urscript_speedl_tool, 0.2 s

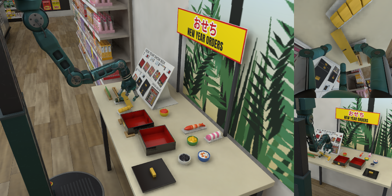R -131 746 1344, -10 93 35, -82 -27 50, 68, tips 0 -43 153, 37 21 152, -37 21 152. Base. Camera 810, -1 49 87, 100 2 0

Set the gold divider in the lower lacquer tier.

speedl(in_tool([-0.001, 0.002, 0.023, -0.05, 0.10, -0.01]), a=5)
rq_move(138)
set_thumb([0.000, 0.000, 0.000])
set_index([0.000, 0.000, 0.000])
set_middle([0.000, 0.000, 0.000])
set_base([0.000, 0.000, 0.00])
